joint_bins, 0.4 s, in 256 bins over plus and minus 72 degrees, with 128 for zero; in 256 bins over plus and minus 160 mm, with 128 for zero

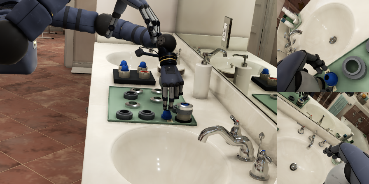R joints 87 88 -41 119 -92 102 -141, 391 -421 335, 0 0 -100, 98 -20 0, 96, tips 15 -12 123, 21 106 124, 4 106 125, -13 107 122, -28 104 102. L joints 83 -3 -90 51 108 -56 -50, 584 -158 57, 8 -1 -100, 8 100 0, 38, tips 15 -20 124, 24 -73 125, 6 -74 126, -10 -40 66, -21 -39 60. Torso joints 711. Base. Camera 202 -1426 497, 20 93 -29, 98 -19 8

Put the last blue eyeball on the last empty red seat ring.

128 128 128 128 128 128 128 255 128 128 128 128 128 128 128 128 128 128 128 128 128 128 128 127 123 130 120 129 125 121 102 128 128 128 128 128 128 128 128 128 128 128 128 128 128 128 128 128 128 128
